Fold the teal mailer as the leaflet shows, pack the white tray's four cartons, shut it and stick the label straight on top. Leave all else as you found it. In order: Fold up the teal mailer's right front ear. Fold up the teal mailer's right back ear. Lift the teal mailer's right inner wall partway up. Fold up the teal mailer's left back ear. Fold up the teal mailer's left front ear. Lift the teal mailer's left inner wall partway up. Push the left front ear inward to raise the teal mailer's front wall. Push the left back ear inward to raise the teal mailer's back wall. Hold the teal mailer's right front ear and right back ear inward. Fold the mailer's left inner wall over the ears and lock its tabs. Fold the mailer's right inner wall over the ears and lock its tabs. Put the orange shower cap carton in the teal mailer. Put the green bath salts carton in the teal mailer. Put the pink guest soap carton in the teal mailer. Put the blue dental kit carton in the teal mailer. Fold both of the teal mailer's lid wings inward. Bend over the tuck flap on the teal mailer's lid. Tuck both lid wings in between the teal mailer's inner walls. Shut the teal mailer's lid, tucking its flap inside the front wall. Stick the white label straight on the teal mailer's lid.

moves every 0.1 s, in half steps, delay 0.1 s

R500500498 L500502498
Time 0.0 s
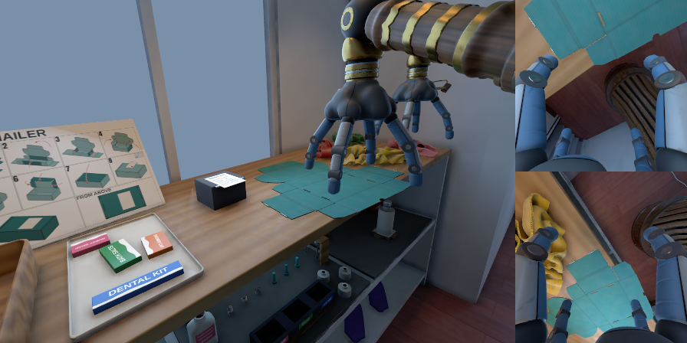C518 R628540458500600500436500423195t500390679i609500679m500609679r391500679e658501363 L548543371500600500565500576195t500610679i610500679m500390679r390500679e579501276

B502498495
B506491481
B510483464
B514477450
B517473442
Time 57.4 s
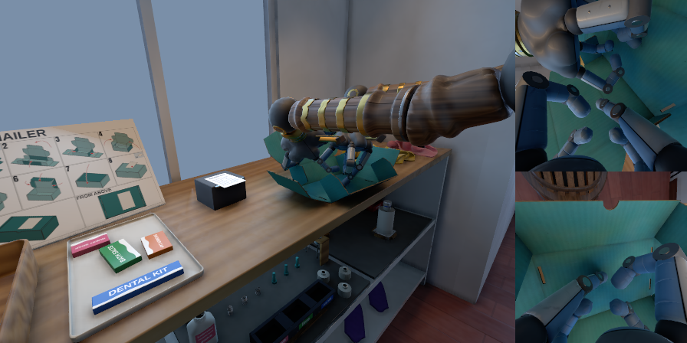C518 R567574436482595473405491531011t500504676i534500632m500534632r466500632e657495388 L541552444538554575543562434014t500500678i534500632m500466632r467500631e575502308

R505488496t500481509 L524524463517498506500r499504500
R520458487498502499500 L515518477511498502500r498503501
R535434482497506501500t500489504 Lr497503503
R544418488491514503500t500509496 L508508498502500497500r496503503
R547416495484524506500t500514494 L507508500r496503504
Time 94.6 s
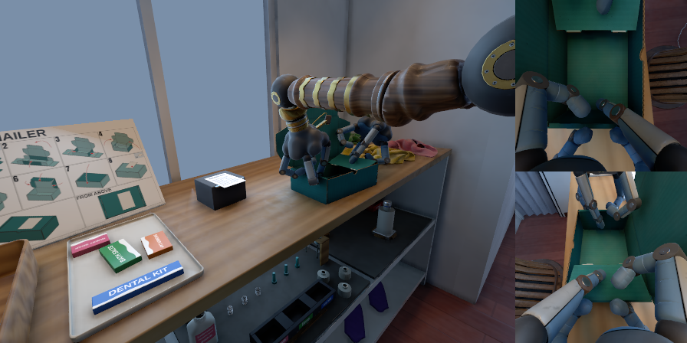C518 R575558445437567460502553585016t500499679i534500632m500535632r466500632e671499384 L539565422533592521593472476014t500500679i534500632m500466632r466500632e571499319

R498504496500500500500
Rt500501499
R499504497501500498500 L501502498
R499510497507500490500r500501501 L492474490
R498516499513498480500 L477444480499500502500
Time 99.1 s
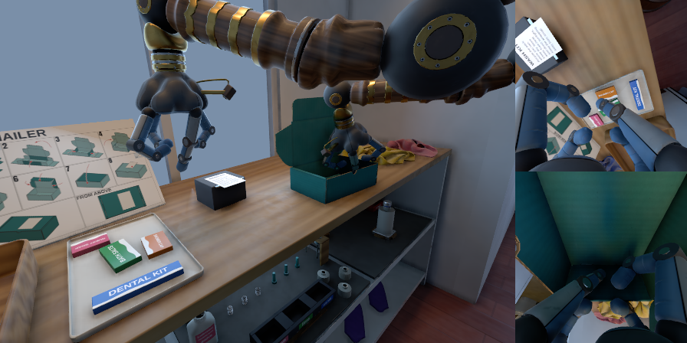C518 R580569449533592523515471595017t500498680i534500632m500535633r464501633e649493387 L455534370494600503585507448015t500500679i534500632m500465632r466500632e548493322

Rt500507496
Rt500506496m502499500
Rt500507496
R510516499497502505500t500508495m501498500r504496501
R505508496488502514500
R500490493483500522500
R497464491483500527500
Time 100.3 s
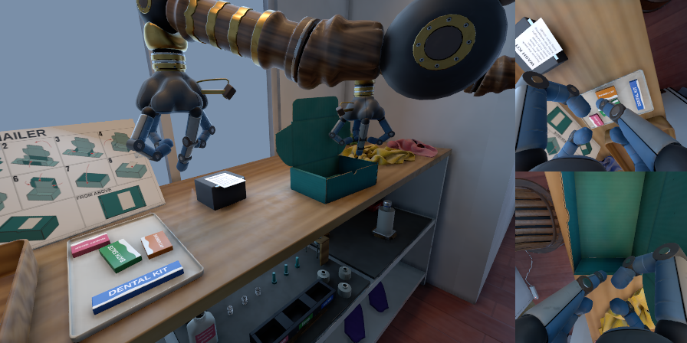C518 R583550448498600500520501598013t500501678i534500632m501534632r467499633e662498382 L455534370494600503585507448015t500500679i534500632m500465632r466500632e548493321

R595480541480500527500
R600486541480500527500 L503500499
R600486541480500527500
R600484541480500527500
R598486540480500527500
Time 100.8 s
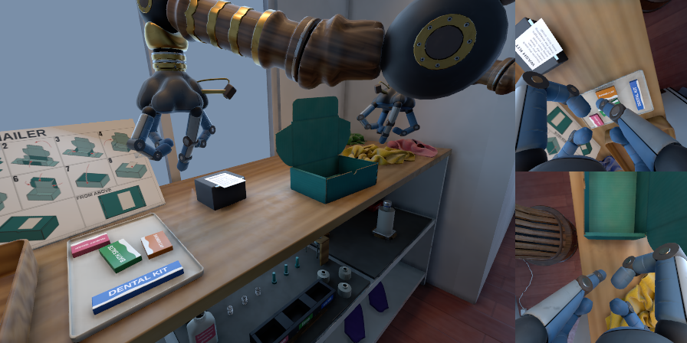C518 R608544459471594482517524596014t500500679i534500632m500534632r466500633e674500380 L455533370494600503585507448015t500500679i534500632m500465632r466500632e548493321

R579490533486500522500
R547494519491500513500
R523498508494500506500
R516498505496500502500
R517498506498500503500
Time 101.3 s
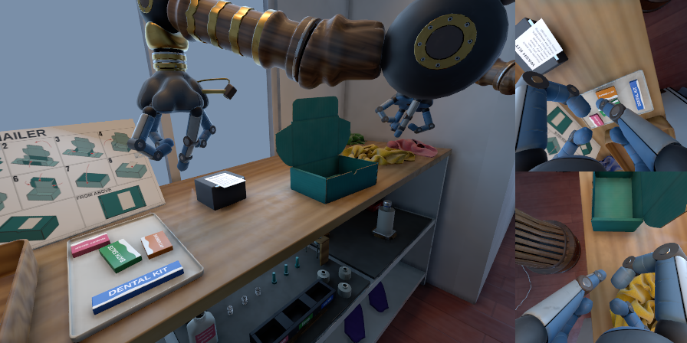C518 R622541465457586472512536593014t500500679i534500632m500534632r466500633e677500384 L455533370494600503585507448015t500500679i534500632m500465632r466500632e548493321

R520498506497500505500
R519498508497500505500
R517498506497500505500e515498514
R518500505497500505500e526498515
R520500506497500505500e526496515
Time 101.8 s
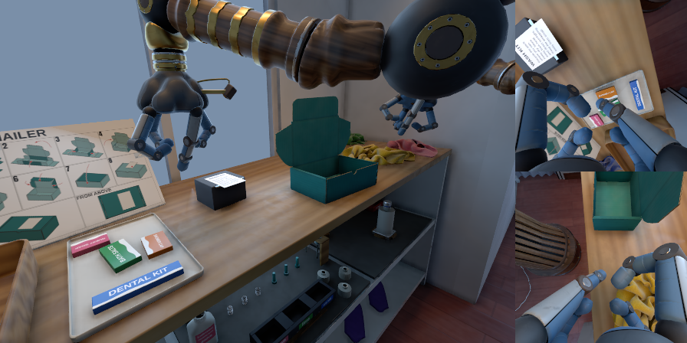C518 R627540467453583470510539591014t500500679i534500632m500534632r466500633e678499387 L455534370494600503585507448015t500500679i534500632m500465632r466500632e548493321

R520498506497500505500e522496514
R522498507497500505500e523498515
R525498509496500507500e527496517
R527496510495500508500e530494520
R527496510495500508500e530494520
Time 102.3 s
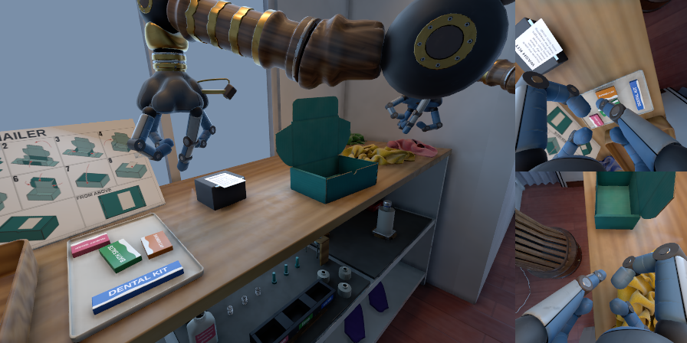C518 R632539469449579467508543590014t500500679i534500632m500534632r466500633e685499391 L455533370494600503585507448015t500500679i534500632m500465632r466500632e548493321

R528498509495500508500e528494519
R528498509496500507500e527494517
R527496510496500507500e527492517
R531496511493500510500e531490522
R546494518491500513500e544486531
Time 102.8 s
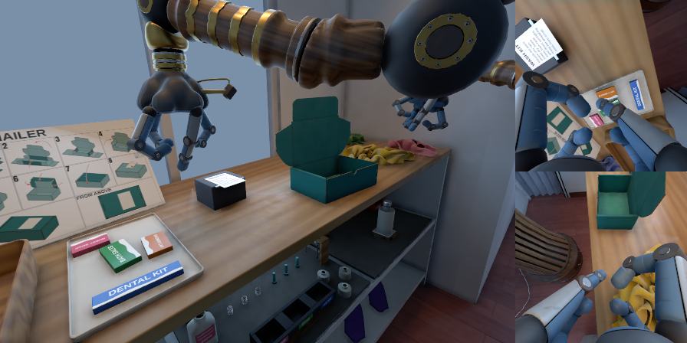C518 R640537472443574463505548588014t500500679i534500632m500534632r466500633e693497395 L455533370494600503585507448015t500500679i534500632m500465632r466500632e548493321

R552494519491500513500e547484533
R535496513495500508500e529488521
Re509494508
hold
hold
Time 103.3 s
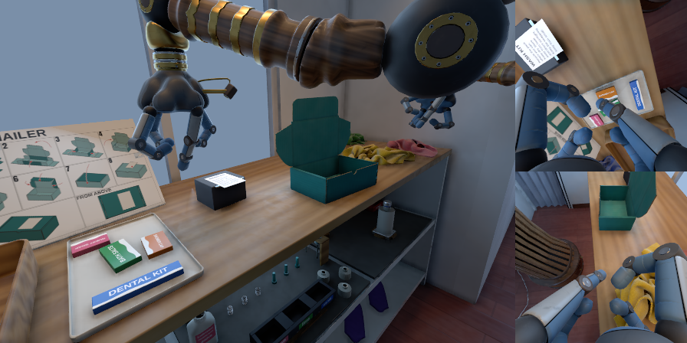C518 R648536476438567459501553585014t500500679i534500632m500534632r466500633e702494401 L455533370494600503585507448015t500500679i534500632m500465632r466500632e548493321

B500502500
B503511500
B506525500
B509538500
B511547500
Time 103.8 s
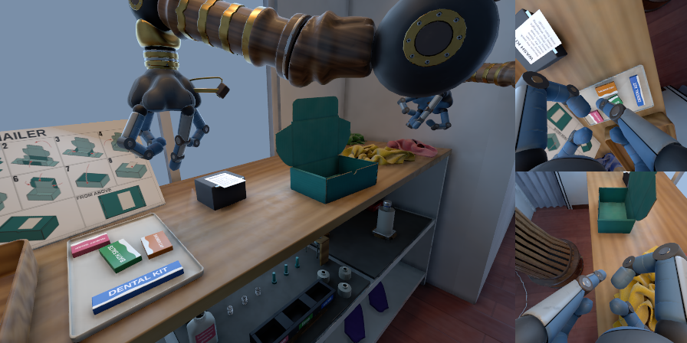C518 R642536474438567459501553585014t500500679i534500632m500534632r466500633e697494399 L449533368493600503585507447015t500500679i534500632m500465632r466500632e543493320

B512550500
B511547500
B509538500
B507526500
B503511500
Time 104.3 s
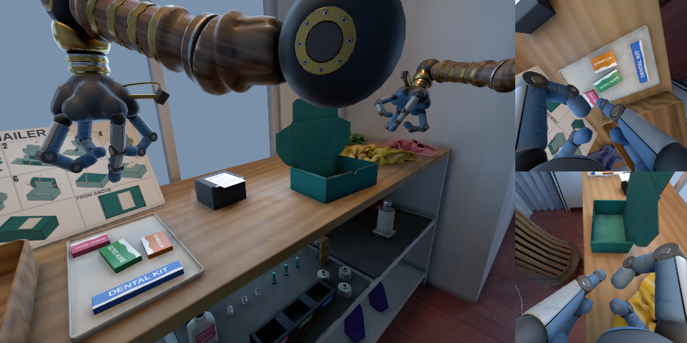C518 R616536464438568460501552585014t500500679i534500632m500534632r466500633e672494390 L423534359495600504585506448015t500500679i534500632m500465632r466500632e518493311

hold
hold
hold
hold
hold
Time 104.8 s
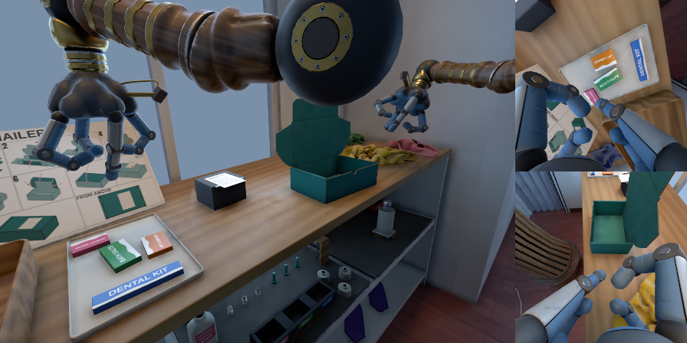C518 R616536464438567459501552585014t500500679i534500632m500534632r466500633e670494389 L424533359494600503585507447015t500500679i534500632m500465632r466500632e516493310

hold
hold
hold
Lt500505502i501500503m500500504r499500503
Lt500529510i510500523m500491523r490500523
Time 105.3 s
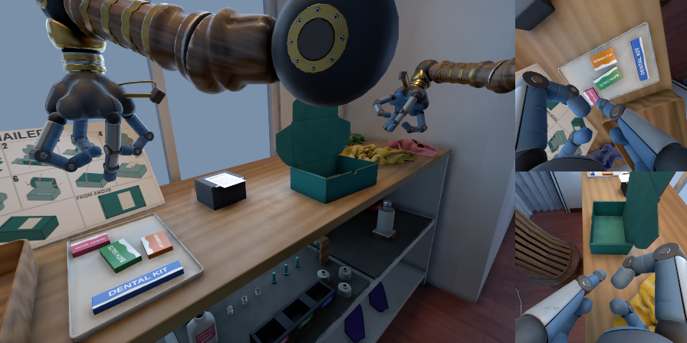C518 R615536464438567459501552585014t500500679i534500632m500534632r466500633e669494389 L423533359494600503585507448015t500500679i534500632m500465632r466500632e516493310

Lt500568511i537500543m500464543r463500543
Lt500590501i564500541m500436541r436500541
Lt500574492i562500522m500437522r438500522
hold
Lt500518493i516500498m500484498r484500498
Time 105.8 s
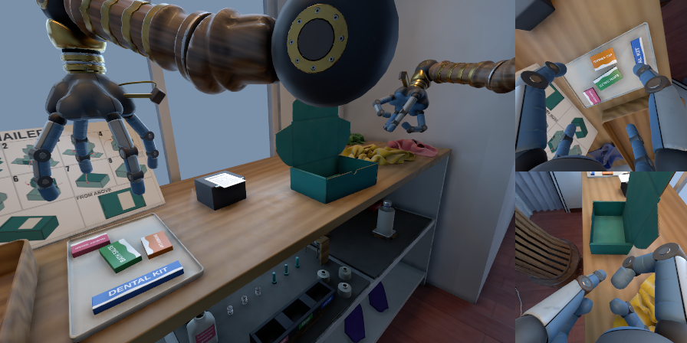C518 R615536464438567459501552585014t500500679i534500632m500534632r466500633e669494389 L423534359494600503585507448179t500598684i601500681m500399681r399500681e516493310

hold
Lt500505497
Lt500502499
hold
L501504498500506500500t500491501i495500500m500505500r505500500
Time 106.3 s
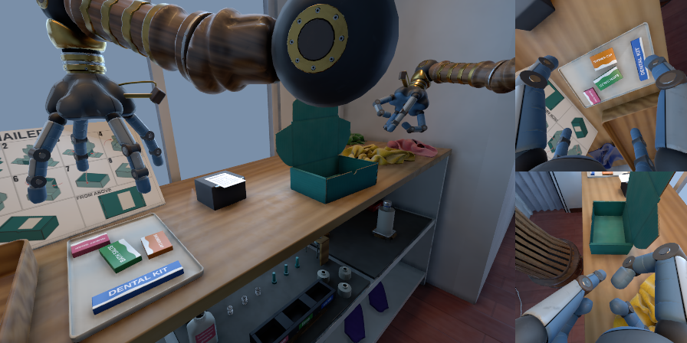C518 R615536464438567459501552585014t500500679i534500632m500534632r466500633e669494389 L423533359494600503585507448195t500610679i609500679m500391679r391500679e516493310

L506506499500518500500t500487500i490500500m500510500r510500500
L508510498500528500500t500488500i488500500m500511500r511500500
L510512499497534501500t500492499i489500499m500510499r511500499
L509512501497536501500t500495500i489500500m500510500r511500500
L509512501500536500500t500496500i489500500m500511500r511500500
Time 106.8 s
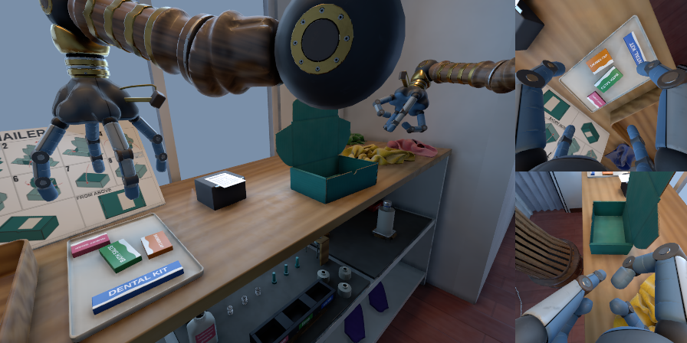C518 R615536464438567459501552585014t500500679i534500632m500534632r466500633e669494389 L425536359495600503570506429170t500595679i594500679m500405679r405500679e516493309

L510512499500534500500t500495500i488500500m500511500r512500500
L512512500498534499500t500493500i488500500m500511500r511500500
L509512501498536499500t500492500i488500500m500511500r511500500
L509512501498536499500t500492500i488500500m500511500r512500500
L510512499499534502500t500492500i488500500m500511500r512500500
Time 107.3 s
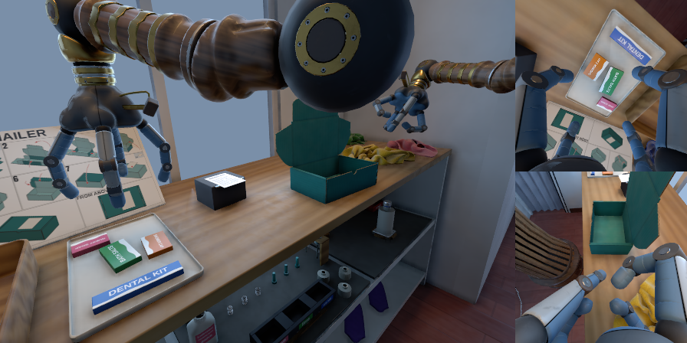C518 R615536464438567459501552585014t500500679i534500632m500534632r466500633e669494389 L427539360497600504541505409143t500585679i576500679m500422679r422500679e517494307

L510512499499534502500t500491500i488500500m500512500r512500500
L510512499498536499500t500491500i488500500m500512500r512500500
L509512501498536499500t500491500i488500500m500512500r512500500
L509512501500534500500t500490500i488500500m500512500r512500500
L510512499500534500500t500488500i488500500m500512500r512500500
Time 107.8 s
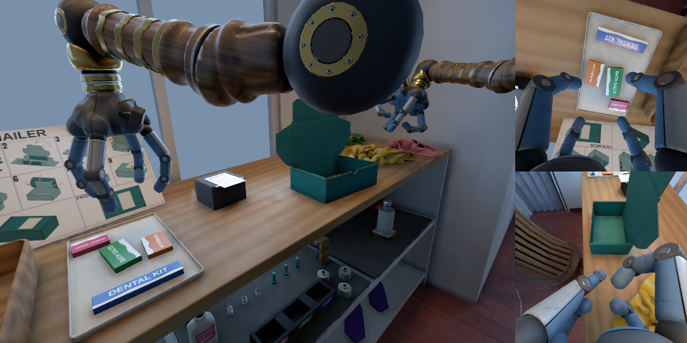C518 R615536464438567459501552585014t500500679i534500632m500534632r466500633e669494389 L430542360498600503508503400112t500571679i558500679m500439679r441500679e518495306

L510512499499536502500t500488500i488500500m500513500r513500500
L509512501497536501500t500488500i488500500m500513500r513500500
L509512501498534499500t500488500i489500500m500513500r511500500
L509512501500534500500t500488500i494500500m500506500r506500500
L510512499500536500500t500488500i496500500m500505500r504500500
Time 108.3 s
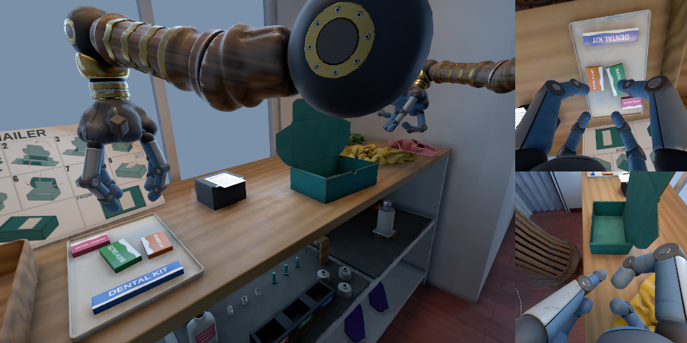C518 R615536464438567459501552585014t500500679i534500632m500534632r466500633e669494389 L432545361499600502473502404074t500551679i541500679m500458679r459500679e519495304

L510512499498536499500t500498499i495500498m500505498r505500498
L510514499497534501500t500490496i482500493m500519493r518500493
L509514501499534502500t500496500i500501500m500501500r500499500
L509516501500536500500t500498501m500496502r495500502
L510518499498536499500t500500502m500491503
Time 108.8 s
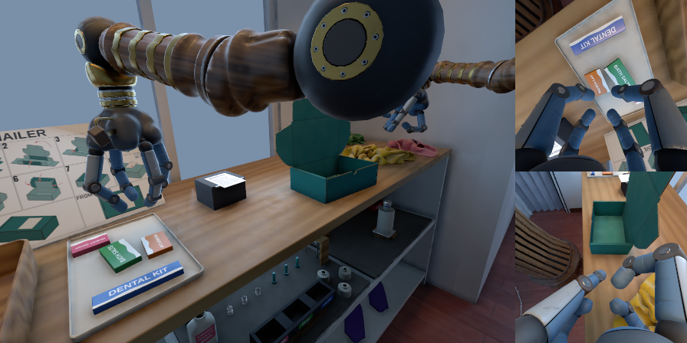C518 R615536464438567459501552585014t500500679i534500632m500534632r466500633e669494389 L434548361499600501441501419052t500539678i532500677m500468677r468500677e520496303

L510524499498534499500i504500501
L511532502500534500500
L509542501499528502500t500499500
L504556498499516502500
L501552498
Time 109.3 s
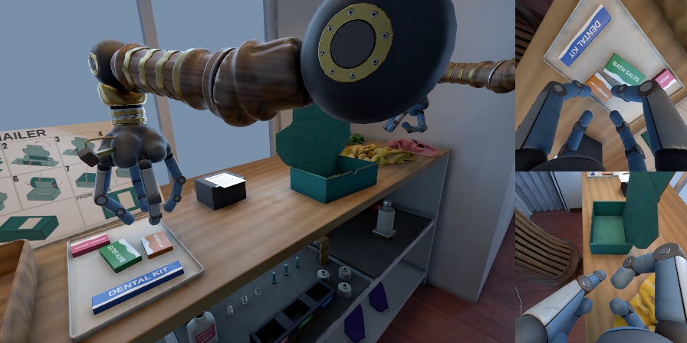C518 R615536464438567459501552585014t500500679i534500632m500534632r466500633e669494389 L437558362500600500420500440058t500539679i538500679m500461679r461500679e521496302

L501526498
hold
hold
hold
hold
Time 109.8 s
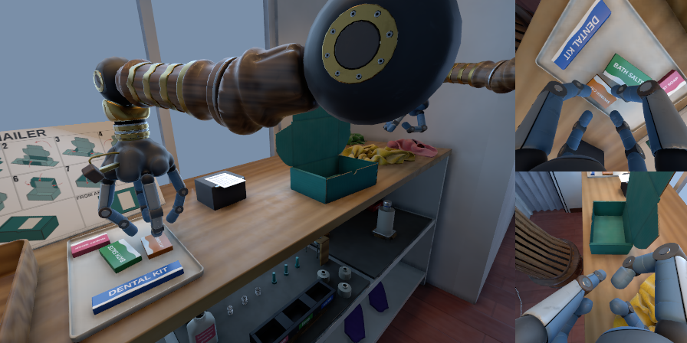C518 R615536464438567459501552585014t500500679i534500632m500534632r466500633e669494389 L437563362500600500419500441058t500539679i538500679m500461679r461500679e522497302

L499502497
L498502496
L499502494
hold
hold
Lt500499500i504500500m500501500r496500500
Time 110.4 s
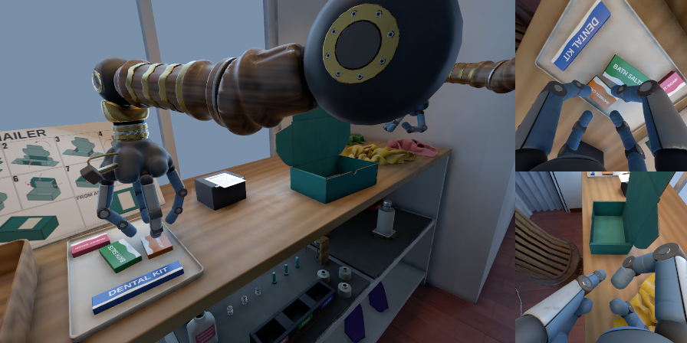C518 R615536464438567459501552585014t500500679i534500632m500534632r466500633e669494389 L437563361500600500419500441058t500539679i538500679m500461679r461500679e522497301

Lt500489502i510500500m500509500r490500500
Lt500486500i511500500r490500500
Lt500476490i511500500r489500500
Lt500470481i511500500r489500500
Lt500473482
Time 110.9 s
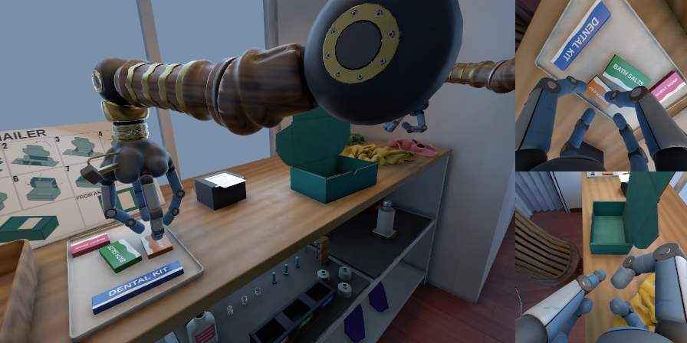C518 R615536464438567459501552585014t500500679i534500632m500534632r466500633e669494389 L437563361500600500419500441028t500517674i551500679m500470679r449500679e522497301

Lt500479485
Lt500482487
Lt500483486
Lt500483479
Lt500483476
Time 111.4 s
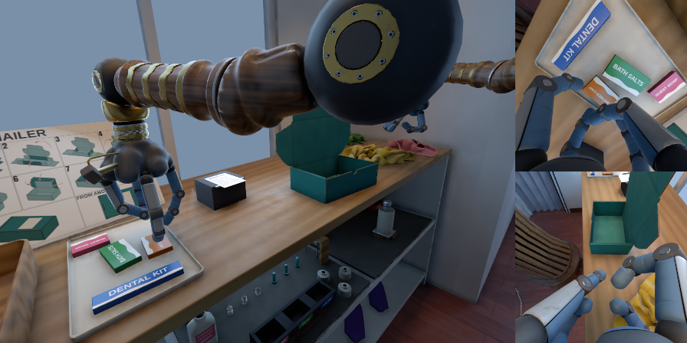C518 R615536464438567459501552585014t500500679i534500632m500534632r466500633e669494389 L437563361500600500419500441000t500482648i557500679m500470679r443500679e522497301

Lt500487481
Lt500493486
Lt500497492m500508500
Lm500513496
Lm500517492
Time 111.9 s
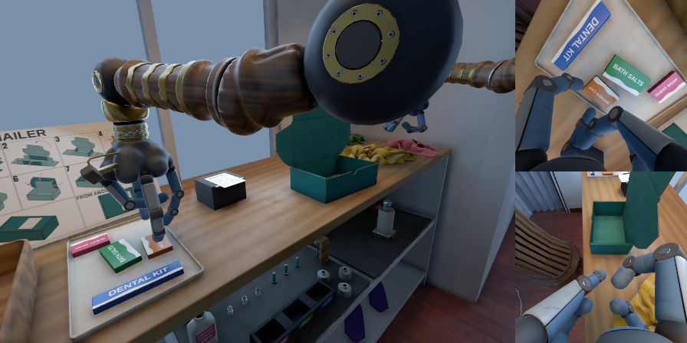C518 R615536464438567459501552585014t500500679i534500632m500534632r466500633e669494389 L437563361500600500419500441000t500466622i557500679m500474679r443500679e522497301

Lm500516491
Lm500516490
Lt500500501m500515489
Lm500514489
Lm500514488
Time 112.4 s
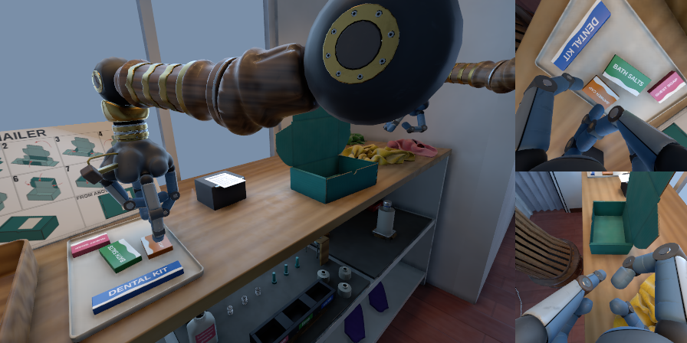C518 R615536464438567459501552585014t500500679i534500632m500534632r466500633e669494389 L437563361500600500419500441000t500466620i557500679m500496666r443500679e522497301

Lm500513488
Lm500513488
Lm500512487
Lm500512487
Lm500512487
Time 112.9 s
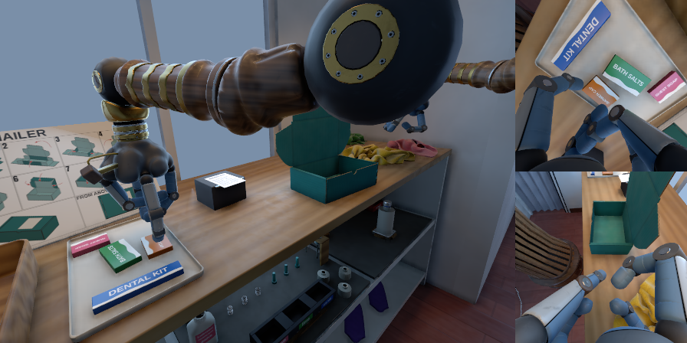C518 R615536464438567459501552585014t500500679i534500632m500534632r466500633e669494389 L437563361500600500419500441000t500466617i557500679m500503656r443500679e522497301

Rt500499500i500500501r499500500 Lm500511487
Rt500484506i504500513m500504513r495500513 Lm500511487
Rt500448513i524500537m500524537r475500537 Lm500511487
Rt500421508i555500545m500555545r445500545 Lm500510487
Rt500414494i568500530m500568530r432501530 Lm500510487
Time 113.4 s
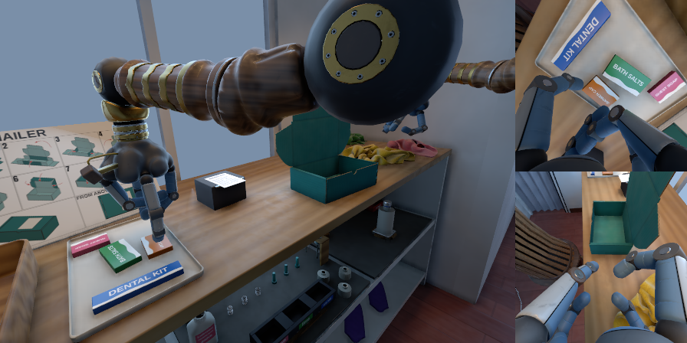C518 R615536464438567459501552585062t500466690i547500660m500547660r452499660e669494389 L437563361500600500419500441000t500466617i557500679m500506649r443500679e522497301

Rt500444489
hold
Rt500489495i508500498m500508498r493500498
Rt500493497m500503499
hold
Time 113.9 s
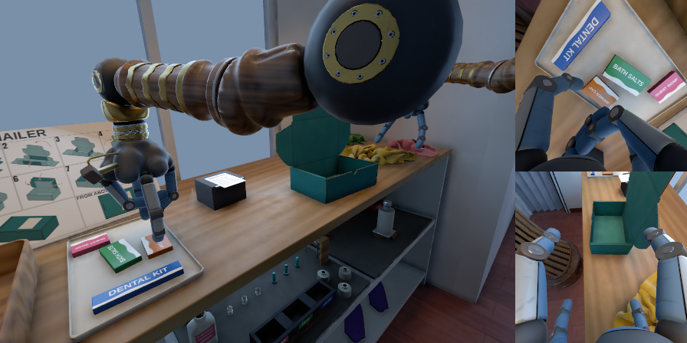C518 R615536464438567459501552585195t500392680i608500679m500608679r392500679e669494389 L437563361500600500419500441000t500466616i557500679m500507645r443500679e522497301

Ri501500500
Rt500501500 L499506497m500505495
L499528497
L501548498t500500505
L501548498m500505495
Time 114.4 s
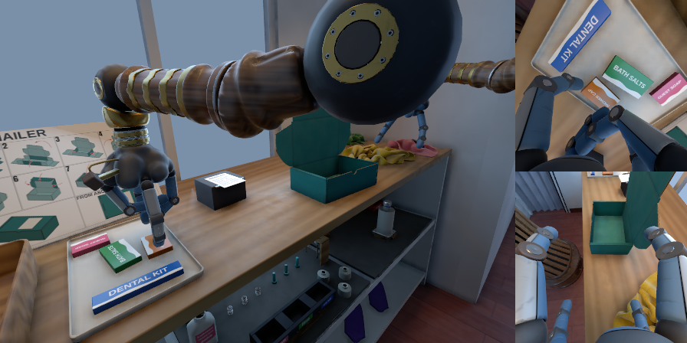C518 R615536464438567459501552585195t500390678i610500679m500609679r391500679e669494389 L437567361500600499419500441000t500465616i557500679m500506645r443500679e522497302

L500534500t500500505m500505495
L501516498
hold
hold
hold
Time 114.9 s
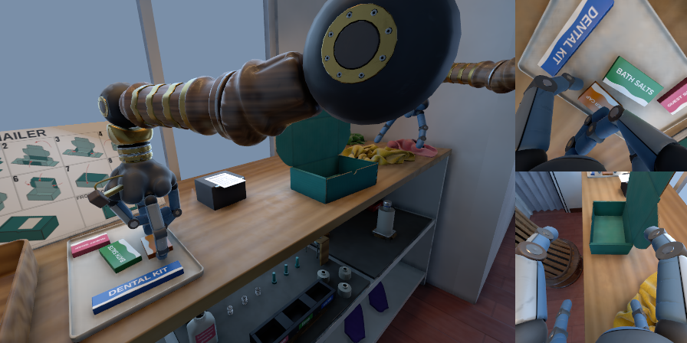C518 R615536464438567459501552585195t500390678i610500679m500609679r391500679e669494389 L437573361500600500419500441000t500465616i557500679m500506645r443500679e522497302

Lt500500504i496500501r505500501
Lt500500505
Lt500500506i495500501r505500501
Li494500500r506500500
Li494500499r507500499
